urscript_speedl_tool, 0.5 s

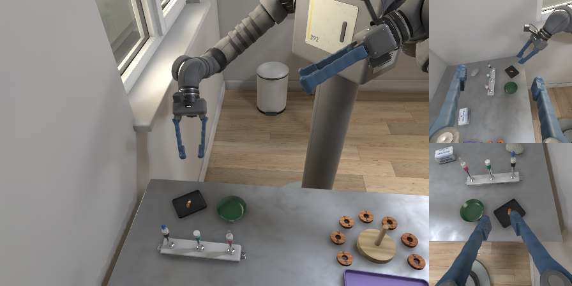R -127 629 656, -2 72 -69, -100 0 3, 38. L 162 346 566, -87 50 -2, 20 38 90, 124. Camera 1583, -6 67 74, 100 9 0

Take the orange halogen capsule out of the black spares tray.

speedl(in_tool([-0.009, 0.032, 0.188, -0.19, -0.35, 0.26]), a=5) # right
rq_move(178) # right
speedl(in_tool([0.000, 0.000, 0.000, 0.00, 0.00, 0.00]), a=5) # left
rq_move(0) # left
